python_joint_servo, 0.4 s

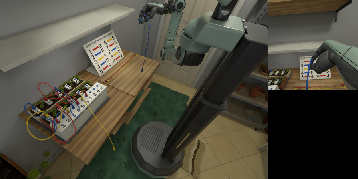R joints 62 54 126 79 -113 46, 475 -239 1302, 42 59 -70, 91 -32 27, 1, tips 20 41 148, 22 69 150, 8 54 76, -13 51 68. Torso joints 569. Base. Camera 84 674 1613, 27 -64 -72, -88 -46 9
arm.servo_j([1.085, 0.940, 2.194, 1.384, -1.968, 0.797])
arm.gripper.move(0.001)
arm.move_thumb(0.020, 0.041, 0.148)
arm.move_index(0.022, 0.069, 0.150)
arm.move_middle(0.008, 0.054, 0.076)
arm.move_ring(-0.013, 0.051, 0.068)
torso.move(0.569)
base.move(0.000, 0.000, 0.000)

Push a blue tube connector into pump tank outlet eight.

arm.gripper.move(0.000)
arm.move_thumb(0.021, 0.054, 0.145)
arm.move_index(0.024, 0.056, 0.146)
arm.move_middle(0.008, 0.053, 0.076)
base.move(-0.069, 0.000, 0.000)
